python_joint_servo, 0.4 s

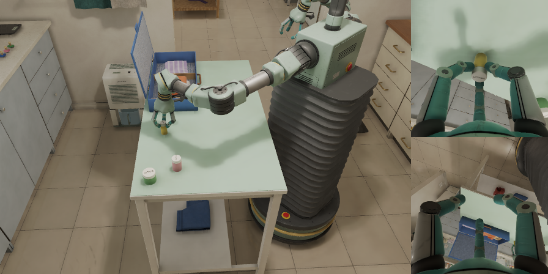R joints 83 57 -54 142 137 -127 2, 379 -223 1080, 34 13 -93, -56 82 -9, 60, tips 0 -38 147, 33 19 147, -33 19 147. L joints 31 81 -32 80 109 -98 45, 401 645 899, 10 7 -99, -94 -33 -12, 25, tips 0 20 147, 17 -10 146, -19 -11 147. Torso joints 378. Base. Camera -601 1302 1855, 55 -51 -66, -68 -73 -1
right.servo_j([1.446, 0.995, -0.948, 2.486, 2.389, -2.215, 0.042])
right.gripper.move(0.060)
right.move_thumb(0.000, -0.038, 0.147)
right.move_index(0.033, 0.019, 0.147)
right.move_middle(-0.033, 0.019, 0.147)
left.servo_j([0.536, 1.413, -0.562, 1.402, 1.897, -1.702, 0.786])
left.gripper.move(0.025)
left.move_thumb(0.000, 0.020, 0.147)
left.move_index(0.017, -0.010, 0.146)
left.move_middle(-0.019, -0.011, 0.147)
torso.move(0.378)
base.move(0.000, 0.000, 0.000)

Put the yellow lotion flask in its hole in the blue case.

right.servo_j([1.445, 0.996, -0.948, 2.486, 2.389, -2.215, 0.041])
right.move_index(0.033, 0.019, 0.146)
left.servo_j([0.541, 1.417, -0.562, 1.408, 1.903, -1.710, 0.793])
left.gripper.move(0.011)
left.move_thumb(0.000, 0.013, 0.145)
left.move_index(0.010, -0.006, 0.143)
left.move_middle(-0.011, -0.006, 0.143)
